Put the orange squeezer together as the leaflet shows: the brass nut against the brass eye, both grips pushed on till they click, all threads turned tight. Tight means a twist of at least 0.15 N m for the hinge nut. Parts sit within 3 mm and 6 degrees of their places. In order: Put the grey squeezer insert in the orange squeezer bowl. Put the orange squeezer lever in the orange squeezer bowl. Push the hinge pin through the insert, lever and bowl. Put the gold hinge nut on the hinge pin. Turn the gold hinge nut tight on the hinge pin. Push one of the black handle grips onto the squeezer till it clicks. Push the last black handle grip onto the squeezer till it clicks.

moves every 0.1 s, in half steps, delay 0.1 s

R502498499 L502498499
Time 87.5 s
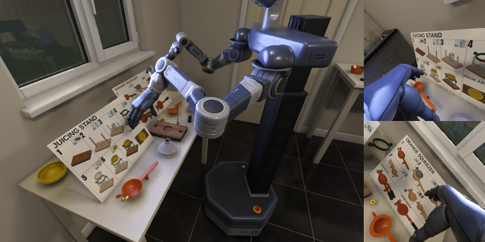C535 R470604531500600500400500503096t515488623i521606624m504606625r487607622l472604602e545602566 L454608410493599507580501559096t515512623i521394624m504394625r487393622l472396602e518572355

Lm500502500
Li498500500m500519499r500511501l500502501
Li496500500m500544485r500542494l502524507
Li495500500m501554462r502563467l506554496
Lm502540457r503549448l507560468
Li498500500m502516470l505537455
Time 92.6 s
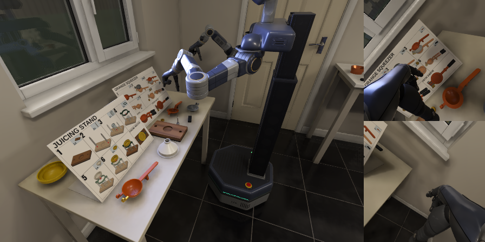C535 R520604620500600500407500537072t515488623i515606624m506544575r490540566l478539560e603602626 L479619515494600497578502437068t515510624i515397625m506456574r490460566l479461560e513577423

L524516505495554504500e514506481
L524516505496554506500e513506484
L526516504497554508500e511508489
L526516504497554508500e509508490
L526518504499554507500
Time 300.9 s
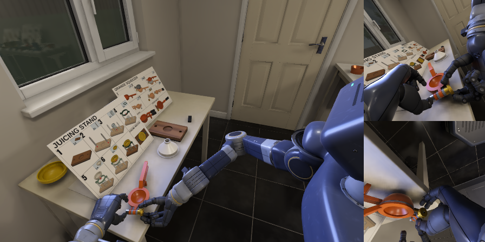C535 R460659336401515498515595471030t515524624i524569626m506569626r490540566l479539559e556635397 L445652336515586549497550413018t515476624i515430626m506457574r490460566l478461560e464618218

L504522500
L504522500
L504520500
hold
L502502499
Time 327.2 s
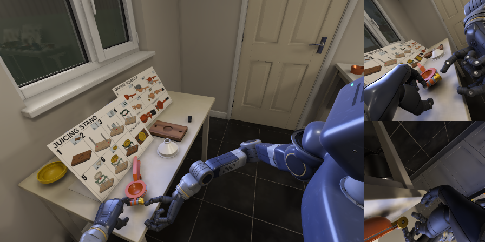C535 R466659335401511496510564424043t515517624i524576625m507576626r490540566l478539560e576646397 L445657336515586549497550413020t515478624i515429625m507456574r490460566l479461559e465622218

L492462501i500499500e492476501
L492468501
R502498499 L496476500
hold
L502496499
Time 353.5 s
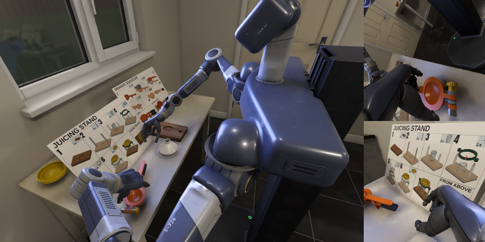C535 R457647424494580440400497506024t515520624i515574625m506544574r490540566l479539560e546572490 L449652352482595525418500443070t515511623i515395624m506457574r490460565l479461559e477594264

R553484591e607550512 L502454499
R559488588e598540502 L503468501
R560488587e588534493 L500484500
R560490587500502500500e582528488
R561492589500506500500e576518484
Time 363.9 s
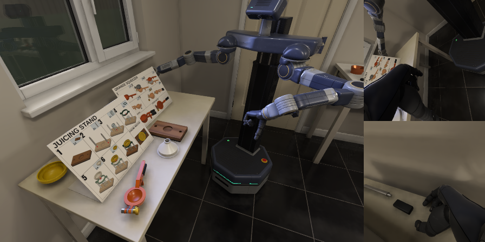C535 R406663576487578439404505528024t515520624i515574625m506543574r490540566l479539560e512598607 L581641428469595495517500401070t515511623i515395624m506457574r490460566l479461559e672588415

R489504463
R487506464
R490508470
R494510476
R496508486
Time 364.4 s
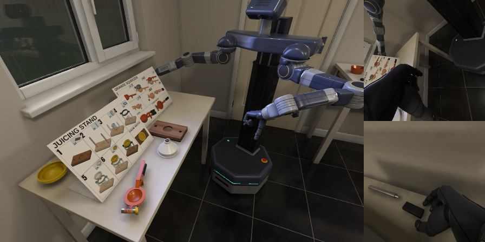C535 R403665567487578439404505528024t515520624i515574625m506543574r490540566l479539560e509599601 L581641428470595495517500401070t515511623i515395624m506457574r490460566l479461559e672588415

R500502496
hold
Ri499501501
Rt499504500i499498501
Rt500512500i500489500
Rt500512500i501487500
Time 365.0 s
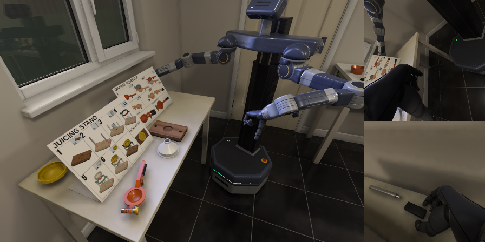C535 R402666566487578439404505528022t515521624i515573626m506544574r490540566l479539560e508600599 L581641428469595495517500401070t515511623i515395624m506457574r490460566l479461559e672588415

Rt500511500i501487500
Rt501507498i501491498r500500499l500500499
Rt502519493i503481492m500500497r500500497l500500498
Rt503528488i505472486l501500497
Rt502524491i503477490m500500497r500500497
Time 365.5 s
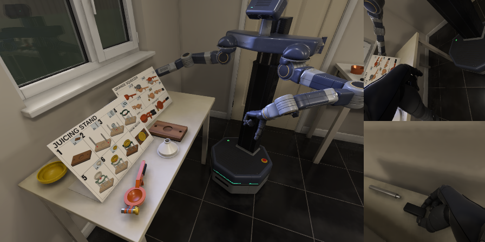C535 R402666566487578439404505528008t515530624i516563626m506544573r490540565l479539559e508600599 L581641428469595495517500401070t515511623i515395624m506457574r490460566l479461559e672588415

R503498501t502522492i503479492m500500497r500500497l501501497
Rt503525490i505476490m500500497r500500497
Rt503528488i505473488m500500497r500500497l500500498
Rt503526490i500474488m500500497r500500497l500500498
Rt507519493i493478490m500500497l500500498
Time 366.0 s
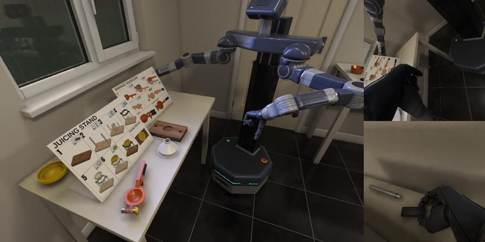C535 R402666566487578439404505528004t512533623i526562626m507544568r490540560l479540555e508600599 L581641428469595495517500401070t515511623i515395624m506457574r490460566l479461559e672588415

Rt505510498i499487496m500500499r500500499l500500499
Rt501501500i507497500m500500502r500500502l500500501
Rt498501499i509500500m500500502r500500502
Rt498499499i505501500
Rt499498499i502503500
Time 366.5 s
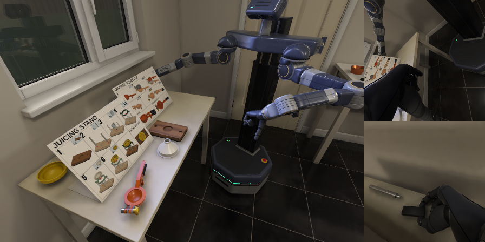C535 R402666566487578439404506528008t513531624i524564626m507544567r491540560l479540554e508600599 L581641428469595495517500401070t515511623i515395624m506457574r490460566l479461559e672588415

Rt500491500i500508500m500500502r500500502l500500502
Rt502488501i497510500m500500504l500500503
Rt503488502i493506500m500500505r500500502l500500504
Rt502495501m500500504r500500502l501499502
Rt501500500i494500499r500500502l500500502
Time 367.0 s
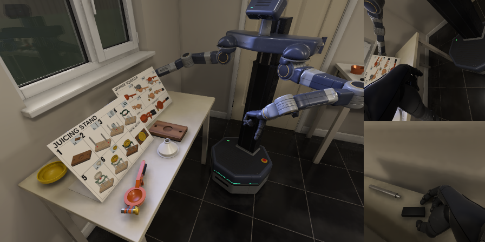C535 R402666566487578439404505528024t514519624i522574626m507544571r491540562l478539557e508600599 L581641428469595495517500401070t515511623i515395624m506457574r490460566l479461559e672588415

Rt500502500r500500502
Ri497501500m500500501l500500501
Rr499500502
Ri498501500
Ri498501500
R500500500503498501500
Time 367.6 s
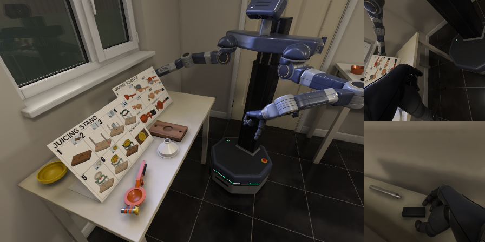C535 R402666566487578439404505528024t515519624i516574625m507544574r490540566l479539559e508600599 L581641428469595495517500401070t515511623i515395624m506457574r490460566l479461559e672588415

R500500500506492500500
R502500499507486501500
R501500497508482503500i499502500
R498500496510482502500
R498500494510482502500
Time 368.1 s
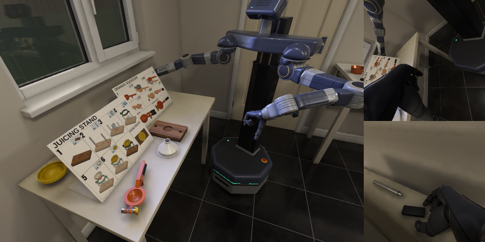C535 R402666566492582443401502517024t515519624i514574625m507544574r490540566l479539559e507601597 L581641428469595495517500401070t515511623i515395624m506457574r490460566l479461559e672588415

R500498496509482501500i500502500
R501498497507484501500
R501500497505490502500
R502500499503496501500
hold
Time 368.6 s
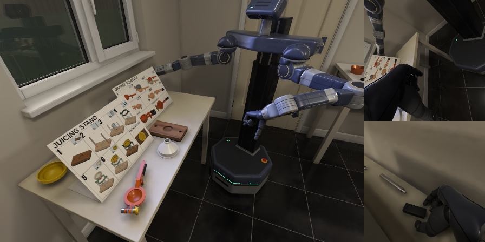C535 R402666566498586449400500504025t515519624i514575625m507544574r490540566l479539559e504602590 L581641428469595495517500401070t515511623i515395624m506457574r490460566l479461559e672588415

Ri501499500
hold
Rt499508500i500492500
Rt500512500i500489500
Rt499512500i500489500
Rt499511500i501489500
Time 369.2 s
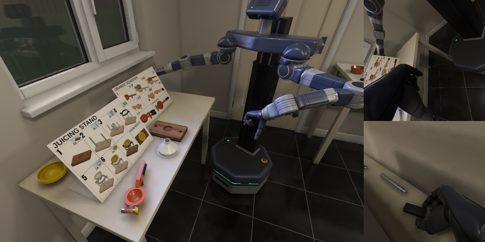C535 R402666565498586449400500504013t516527625i515567625m507544574r490540566l479539559e504602590 L581641428469595495517500401070t515511623i515395624m506457574r490460566l479461559e672588415

Rt500506498i501493498m500500499r500501499
Rt500514495i502487495m500500497r500500497l501500498
Rt501520493i503482493
Ri503483494m500500497r500500497l501500497
Rt501520493i503482494m500500497r500500497
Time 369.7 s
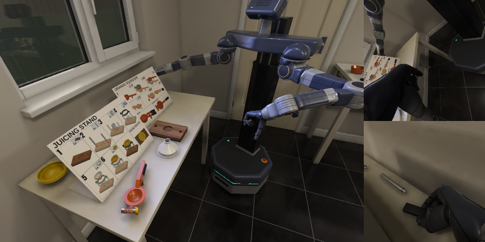C535 R402666565498586449400500504008t516530624i516562625m507544572r490540563l479539557e504603590 L581641428469595495517500401070t515511623i515395624m506457574r490460566l479461559e672588415

Rm500500497r500500497l501500498
Rt500516495i502485495m500500497r500500497l500500498
Rt500514496i502486496m500500497l500500498
Rt500508498i501492498m500500497r500501497l500501498
R504492505m500500497l500501498
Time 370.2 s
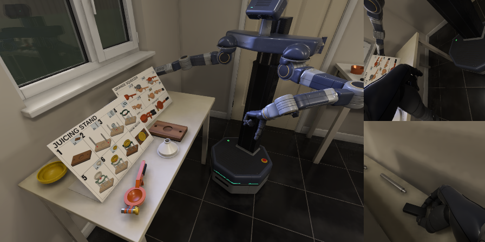C535 R402666565498586449400500504008t516530624i516563625m507544567r490540559l479539554e504603590 L581641428469595495517500401070t515511623i515395624m506457574r490460566l479461559e672588415

R510480513t500510497i501490497m500500497r500501498l500501498
R520470533500502500500t500508498i501492498m500501498r500501499
R535472557500506500500m500501498r500501499l500501499
R545476577500508500500r500501499e546476578
R552480582500508500500r500501499l500501499e551476574
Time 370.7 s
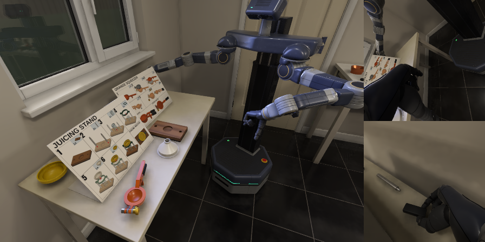C535 R407661575496586449400500507009t516530624i515563625m507545563r490541557l478541552e509599601 L581641428469595495517500401070t515511623i515395624m506457574r490460566l479461559e672588415

R553480584500508500500e556478567
R554478583500510500500e559482562
R557474580498510501500t500510497i501489497r499501500e563480558
R564470575498510501500t500508498i501491498e566474555
R566466570499510498500t501509497i502490497e568468548
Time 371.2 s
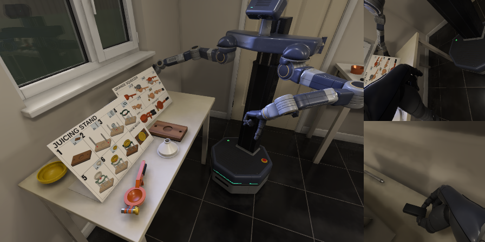C535 R422655598491586449401499516009t516530624i515563625m507545562r490542556l478542551e525593621 L581641428470595495517500401070t515511623i515395624m506457574r490460566l479461559e672588415

R564464564499510498500t501511497i502488496e566466539
R555470553500508500500t501514496i502486495e558472530
R539478536500506500500t501512497i501489497e535464516 Le500502500
R524486520t501510498i501492498r500501499e510458504
Rt501509498i501493498
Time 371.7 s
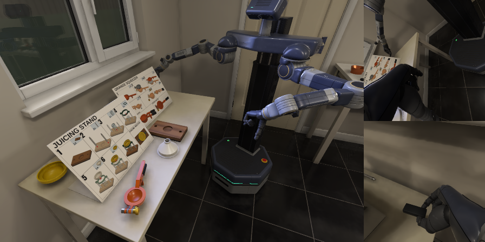C535 R435648612487586450403500525009t516530624i515563625m507545562r490543556l478542551e542583630 L581641428469595495517500401070t515511623i515395624m506457574r490460566l479461559e672588415

Ri501492498
hold
hold
B501501499
B503505496
B505510491
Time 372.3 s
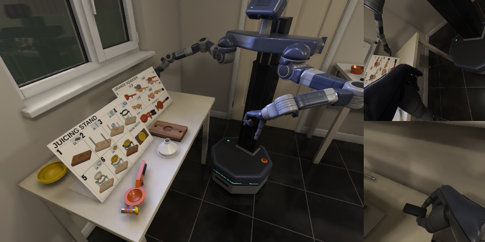C535 R436648613487586450403500524009t516530624i515564625m507545562r490543556l478542551e542580630 L581641428469595495517500401070t515511623i515395624m506457574r490460566l479461559e672588415

B508515485
B511520480
B514525476
B517530472
B520534467
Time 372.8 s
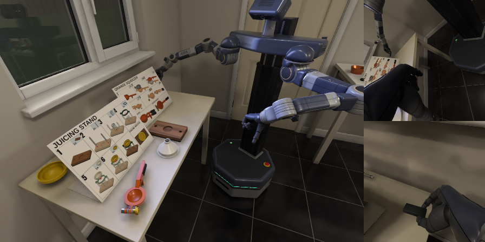C535 R443648614484586451405500530009t516530624i515564625m507545562r490543556l478542551e550580625 L576641420469595497510500401070t515511623i515395624m506457574r490460566l479461559e667588402

R502498499 B522538463
B524542460
B527545456
B529548452
B531552449
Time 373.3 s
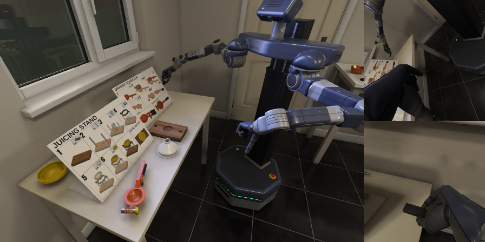C535 R461648614477586454410500544009t516530624i515564625m507545562r490543556l478542551e568580609 L564641403469595501496500400070t515511623i515395624m506457574r490460566l479461559e651588372

B533554447
B534556445
B535558443
B536560441
B537561440
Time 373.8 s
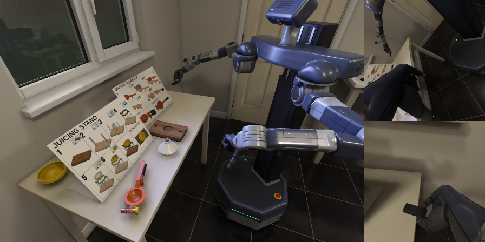C535 R486648611468586460421500562009t516530624i515564625m507545562r490543556l478542551e590581583 L543641383470595508475500403070t515511623i515395624m506457574r490460566l479461559e621588334

B538561440
B538561440
B537561440
B537561440
B537560441
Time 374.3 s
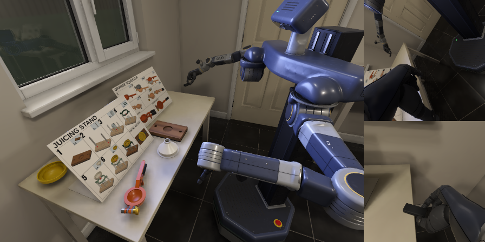C535 R512648600460586468438500578009t516530624i515564626m507545562r490543556l478542551e607581550 L515641365473595515453500412070t515511623i515395624m506457574r490460566l479461559e580588300

B536559442
B534557444
B533555446
B531552449
B529549452
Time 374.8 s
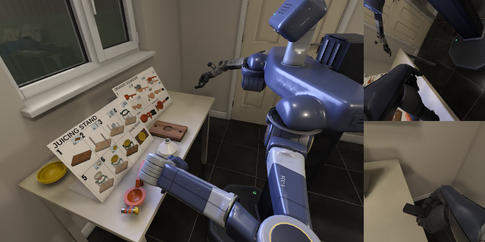C535 R534648585454586478457500590009t516530624i515564626m507545562r490543556l478542551e616581515 L485641355477595520435500424070t515511623i515395624m506457574r490460566l479461559e534588277

B527546455
B525543458
B523539462
B521535466
B518530471
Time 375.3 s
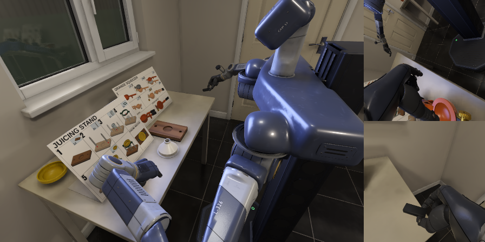C535 R549648570451586486472500596009t516530624i515564626m507545562r490543556l478542551e617581488 L461641352480595524423500436070t515511623i515395624m506457574r490460566l479461559e496588267

B515526475
B512521479
B509516484
B506511490
Rt501508498i502491497 B503506494
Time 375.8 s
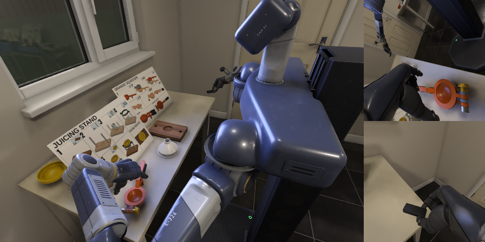C535 R555648562450586491481500598009t516530624i515564626m507545562r490543556l478542551e616581473 L448641352483595526417500444070t515511623i515395624m506457574r490460566l479461559e475588264

hold
hold
hold
hold
hold
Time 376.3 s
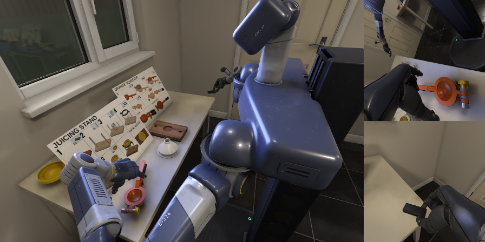C535 R557648561449586491482500598009t516530624i516563625m507545562r490543556l478542551e616580471 L447641353483595526417500444070t515511623i515395624m506457574r490460566l479461559e473588264

hold
hold
hold
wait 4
R498498496
R483502490500496500500
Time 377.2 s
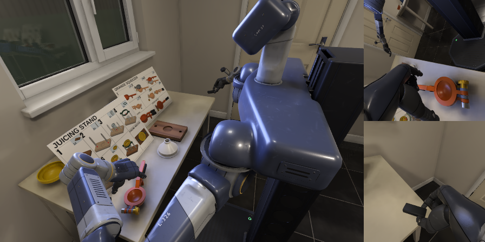C535 R556648561449586491482500598009t516530624i516563625m507545562r490543556l478542551e616580471 L447641353483595526417500444070t515511623i515395624m506457574r490460566l479461559e473588264

R453506476500488500500
R414512456500478500500e489518511
R378514432500468500500e485526515
R349514403501458502500e477528518
R326510369501448502500e469534524
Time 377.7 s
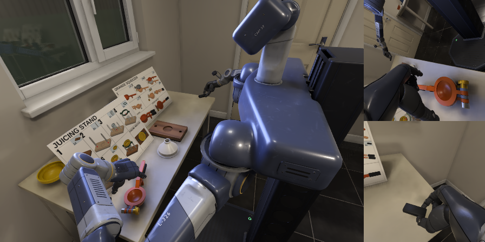C535 R534651548452586481463500593009t516530624i516563625m507545562r490543556l478542551e614584474 L447641353483595526417500444070t515511623i515395624m506457574r490460566l479461559e473588264

R313500333501438502500e456550529
R315488302500430500500t501509498i500490498e445568529
R332472275501426502500e430578529
R363460265499426503500t501511497i501488496e418592521
R400454277499432503500t501509498i501490497e410594512
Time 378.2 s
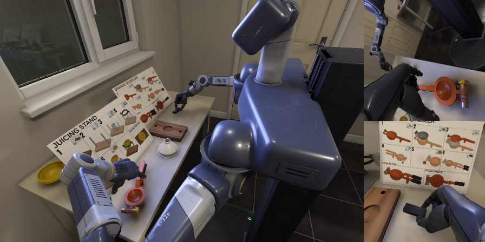C535 R486648495472586456415499552009t516530624i515563626m507545562r490543556l478542551e600599481 L447641353483595526417500444070t515511623i515395624m506457574r490460566l479461559e473588264

R435454308498444501500t501511497i502489496e408588502
R461456345498458501500t501514496i502487496e416578492
R481462382498470501500t501512497i502489497e429562486
R491470415498480501500t500510497i501491497e446544486
R496478443498488501500t500508498i501492498e462530488
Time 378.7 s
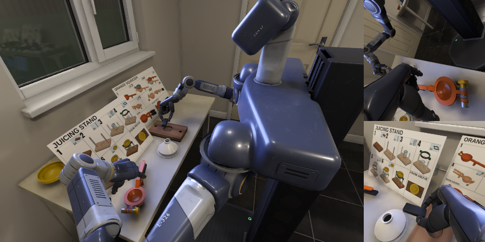C535 R473637450493585448401499512009t517530624i515563625m507545562r490543555l478542551e577620481 L447641353483595526417500444070t515511623i515395624m506457574r490460566l479461559e473588264

R500486470501494502500e477516492
R502494488500496500500
Ri501491497
R500500500498500501500
hold
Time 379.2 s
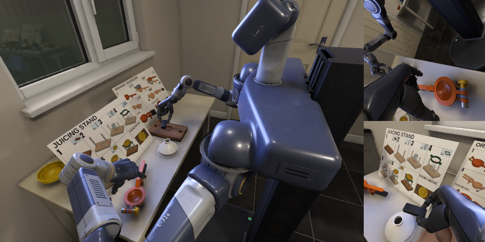C535 R472635445495585448400499507009t517530624i515563625m507545562r490543555l478542551e572624480 L447641353483595526417500444070t515511623i515395624m506457574r490460566l479461559e473588264

L502500499
R495504489 L504510498
R486510476 L506522498500498500500
R471518456503500501500 L505534496
R459526439 L505542496500498500500
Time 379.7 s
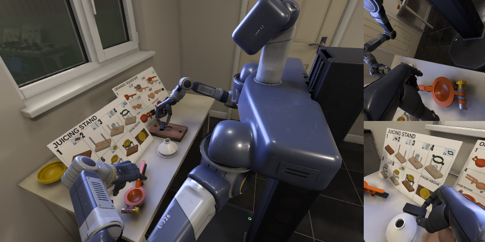C535 R470636441495585447400499508009t517530624i515563625m507545562r490543555l478542551e570625479 L448645352483595526417500444070t515511623i515395624m506457574r490460566l479461559e474590264

R452532427503498501500t500509498e446508495 L507546495500496500500e506518498
R449534424e439506493 L507544495
R451534423502500504500t501512497i502489497e438510487 L506538498501498502500
R456532425502500504500t501514496i502487496 L503532501
R468532433t501515495i502485495 L502526499
